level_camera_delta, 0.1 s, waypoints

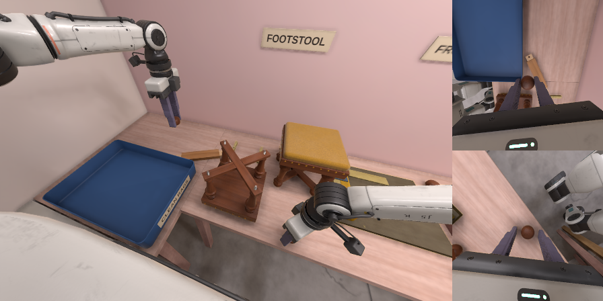R 220 558 144, 0 100 0, -91 0 -42, 58. L -194 331 482, 0 100 -1, 17 1 99, 36. Base. Camera 1311, 0 72 70, 100 0 0

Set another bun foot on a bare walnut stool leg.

R500508501500499500460 L500500500500501500490 B500500500
